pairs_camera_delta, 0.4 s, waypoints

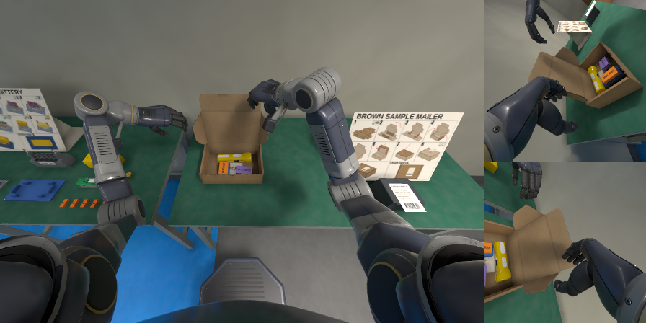R 65 -169 541, 6 18 98, -73 -67 16, 50, tips 15 14 124, 21 80 125, 4 79 125, -13 80 121, -28 82 109. L -256 -116 616, 17 21 96, -96 26 12, 60, tips 15 -10 124, 21 -84 125, 4 -84 125, -12 -85 122, -27 -87 109. Base. Head 0 53. Camera 646, 0 -60 -80

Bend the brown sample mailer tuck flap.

R: position x=-30 y=-42 z=-6 rotation rx=-5.8 ry=+5.3 rz=+24.1 grip=+1 thumb thumb_x=+0 thumb_y=+0 thumb_z=+0 index index_x=+0 index_y=+0 index_z=+0 middle middle_x=+0 middle_y=+0 middle_z=+0 ring ring_x=+0 ring_y=+0 ring_z=+0 little little_x=+0 little_y=+0 little_z=+0 | L: position x=+5 y=-20 z=+15 rotation rx=-17.8 ry=-0.8 rz=-14.6 grip=+1 thumb thumb_x=+0 thumb_y=+0 thumb_z=+0 index index_x=+0 index_y=+0 index_z=+0 middle middle_x=+0 middle_y=+0 middle_z=+0 ring ring_x=+0 ring_y=+0 ring_z=+0 little little_x=+0 little_y=+0 little_z=+0 | base forward=+0 left=+0 turn_left=+0.0 | head pan=-0.1 tilt=+0.0
